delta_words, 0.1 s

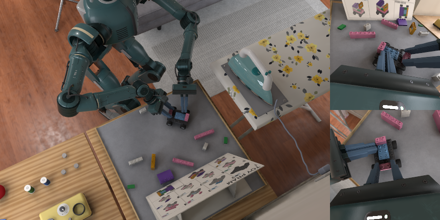R 40 1326 632, 62 77 -16, -26 0 -97, 31. L 106 1329 645, 0 45 -89, -100 1 0, 3. Base. Camera 1391, 1 90 44, 100 -1 0

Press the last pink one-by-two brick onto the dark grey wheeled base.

R left 1 down 1 tipaway 1 tipleft 1 open 10 L right 1 down 2 tipaway 1 open 3 B500500500
